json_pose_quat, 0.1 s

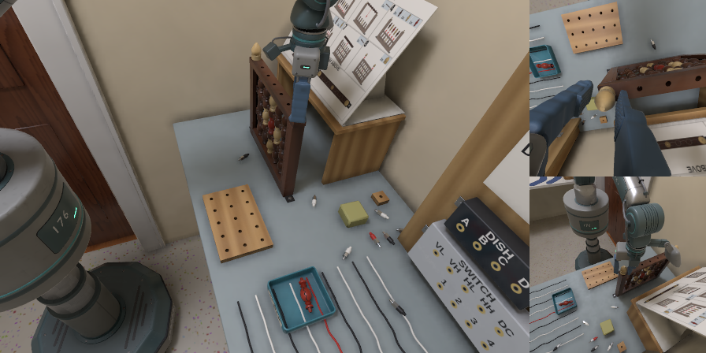R 715 149 293, 0 -1 -100, 18 98 -1, 40. Camera 591 -421 690, 6 67 -74, 100 -6 4
{"arm": {"position": [0.715, 0.149, 0.293], "rotation": [0.001, -0.091, -0.996, 0.004], "gripper": 0.040}}

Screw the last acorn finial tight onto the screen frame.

{"arm": {"position": [0.707, 0.149, 0.293], "rotation": [0.003, 0.140, -0.990, -0.001]}}
